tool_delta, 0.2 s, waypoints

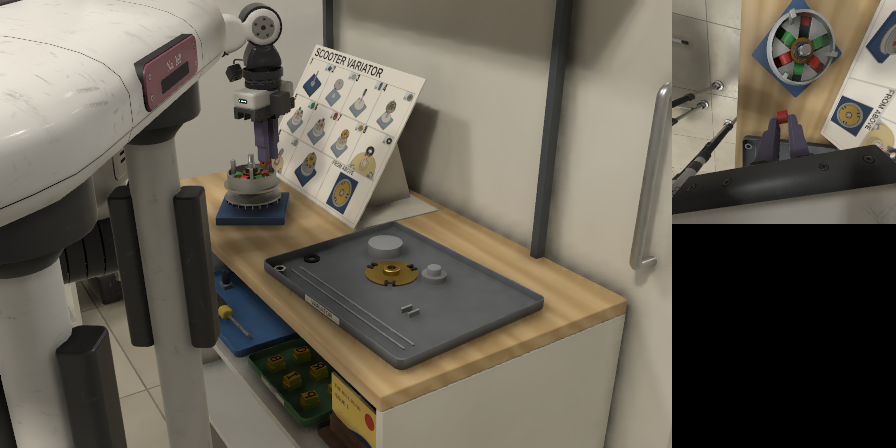R -126 408 1249, 1 100 -1, 56 0 83, 13. Base. Camera 558, 0 40 92, 100 1 0

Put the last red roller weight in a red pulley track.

R549525494499500523494 B500500500
